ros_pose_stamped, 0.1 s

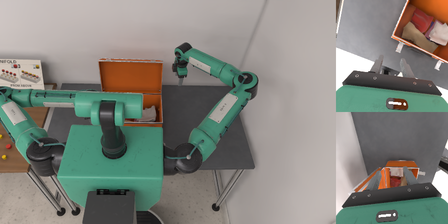R 669 -268 369, 11 1 -99, -98 -18 -11, 65. L 433 163 268, 18 4 -98, 27 -96 1, 50. Base. Camera -373 -113 1329, 64 -7 -77, -2 -100 8
right_pose: {position: {x: 0.6688, y: -0.2684, z: 0.3687}, orientation: {x: -0.766, y: 0.640, z: -0.040, w: 0.038}}
right_gripper: {position: 0.0648}
left_pose: {position: {x: 0.4329, y: 0.1631, z: 0.2680}, orientation: {x: -0.986, y: -0.138, z: -0.092, w: 0.007}}
left_gripper: {position: 0.0504}
base: {forward: 0.0000, left: 0.0000, turn_left: 0.000}

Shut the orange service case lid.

right_pose: {position: {x: 0.6796, y: -0.2406, z: 0.3915}, orientation: {x: -0.743, y: 0.666, z: -0.049, w: 0.050}}
right_gripper: {position: 0.0673}
left_pose: {position: {x: 0.4253, y: 0.1573, z: 0.2413}, orientation: {x: -0.984, y: -0.112, z: -0.137, w: 0.009}}
left_gripper: {position: 0.0454}
base: {forward: 0.0002, left: -0.0001, turn_left: 0.000}
